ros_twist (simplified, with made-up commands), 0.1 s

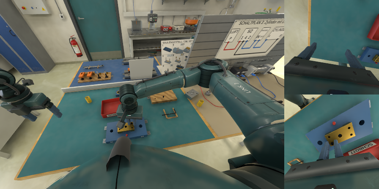R 362 -3 65, 0 1 -100, 24 97 1, 17. L 410 369 150, 0 0 -100, 0 -100 0, 95. Base. Head -10 45. Camera 109 -14 520, 70 -12 -71, -17 -99 0

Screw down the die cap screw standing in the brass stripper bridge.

right_twist: {linear: {x: 0.002, y: -0.002, z: -0.003}, angular: {x: -0.02, y: 0.00, z: 2.05}}
right_gripper: {position: 0.017}
left_twist: {linear: {x: 0.000, y: 0.000, z: 0.000}, angular: {x: 0.00, y: 0.00, z: 0.00}}
left_gripper: {position: 0.095}
cmd_vel: {linear: {x: 0.000, y: 0.000}, angular: {z: 0.00}}
head: {pan: 0.00, tilt: 0.00}
